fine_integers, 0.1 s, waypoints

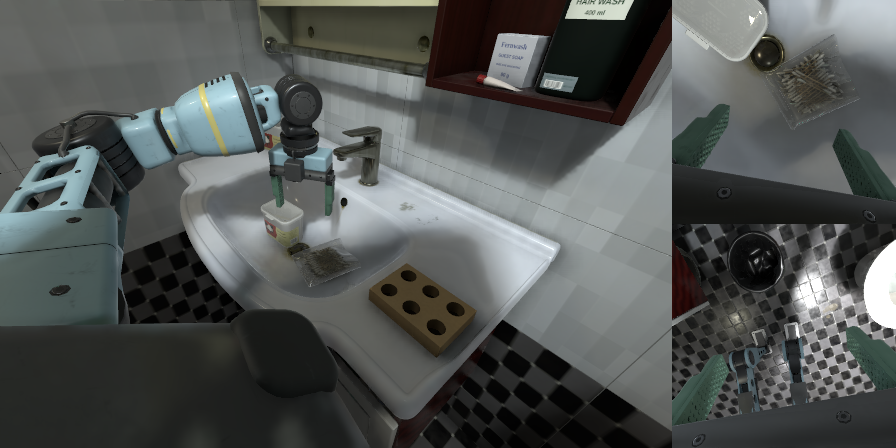R 408 -142 958, 0 0 -100, 0 -100 0, 110. L 405 563 875, 0 2 -100, 69 -72 -2, 97. Base. Head 59 36. Camera 193 75 1210, 41 69 -59, 86 -51 0
40811,-14246,95820,31416,-17,-5,11000,40469,56262,87455,-28998,-11589,-44,9692,0,0,0,10346,6312

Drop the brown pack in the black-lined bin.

40815,-14240,95822,31422,-17,1,11000,41808,49123,88475,-27545,-14800,-26,11000,23,-45,3,10323,6315
